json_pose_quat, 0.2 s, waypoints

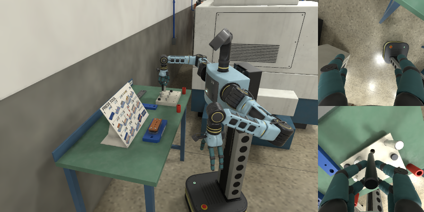R 302 -576 1000, 0 0 -100, -83 -55 0, 12, tips 19 -14 130, 19 14 130, -19 6 128, -19 -5 128. L 299 479 1081, 0 0 -100, 0 -100 0, 112, tips 19 66 131, 19 -66 131, -19 -66 131, -19 66 131. Base. Camera 635 1180 1738, -14 -87 -47, -98 17 -3
{"right": {"position": [0.302, -0.576, 1.000], "rotation": [0.002, 0.880, -0.474, 0.001], "gripper": 0.012, "thumb": [0.019, -0.014, 0.130], "index": [0.019, 0.014, 0.130], "middle": [-0.019, 0.006, 0.128], "ring": [-0.019, -0.005, 0.128]}, "left": {"position": [0.299, 0.479, 1.081], "rotation": [0.001, -1.000, 0.000, 0.001], "gripper": 0.112, "thumb": [0.019, 0.066, 0.131], "index": [0.019, -0.066, 0.131], "middle": [-0.019, -0.066, 0.131], "ring": [-0.019, 0.066, 0.131]}, "base": [0.000, 0.000, 0.000]}

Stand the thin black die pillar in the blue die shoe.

{"right": {"position": [0.318, -0.528, 1.033], "rotation": [0.005, 0.887, -0.462, -0.002], "gripper": 0.000, "thumb": [0.019, 0.000, 0.124], "index": [0.019, -0.009, 0.119], "middle": [-0.019, -0.009, 0.120], "ring": [-0.019, 0.009, 0.120]}, "left": {"position": [0.299, 0.481, 1.081], "rotation": [0.000, -1.000, 0.000, 0.000]}, "base": [-0.001, 0.000, 0.000]}
